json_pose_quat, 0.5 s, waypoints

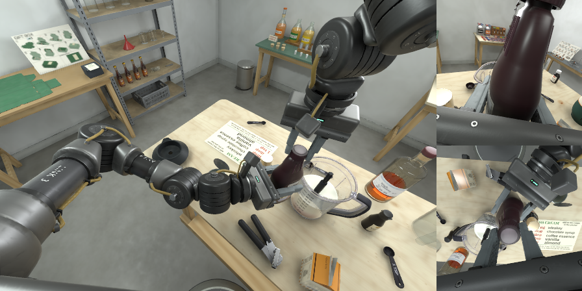R 400 -144 383, 0 1 -100, 34 94 1, 32. L 406 -159 266, 36 -92 -17, -93 -37 -1, 52. Base. Head 5 49. Camera 129 6 693, 66 6 -75, 9 -100 0
{"right": {"position": [0.400, -0.144, 0.383], "rotation": [0.000, 0.172, 0.985, 0.003], "gripper": 0.032}, "left": {"position": [0.406, -0.159, 0.266], "rotation": [0.359, 0.631, -0.434, 0.533], "gripper": 0.052}, "base": [0.000, 0.000, 0.000], "head": [0.086, 0.849]}

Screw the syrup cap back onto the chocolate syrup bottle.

{"right": {"position": [0.400, -0.143, 0.383], "rotation": [0.000, 0.172, 0.985, 0.005], "gripper": 0.025}, "left": {"position": [0.405, -0.160, 0.269], "rotation": [0.362, 0.631, -0.432, 0.533], "gripper": 0.048}, "head": [0.086, 0.844]}
